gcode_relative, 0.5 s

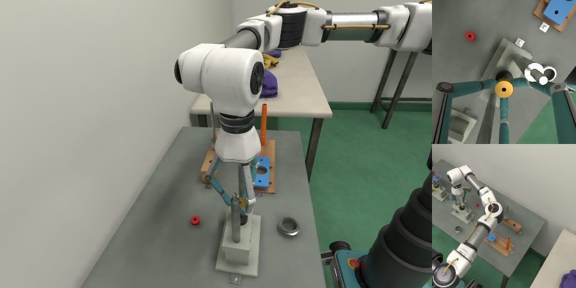R 521 138 156, 0 0 -100, -100 5 0, 28, tips 0 -21 199, 18 10 199, -18 10 199. Base. Camera 489 481 560, 17 -80 -57, -98 -16 -7

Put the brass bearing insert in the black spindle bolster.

G91 G1 X-0.1 Y-0.7 Z-3.6 A0.0 B0.0 C0.0 S14.5
M100 (thumb) 0.0 -10.4 2.3
M100 (index) 12.1 8.7 4.9
M100 (middle) -11.4 6.8 3.7
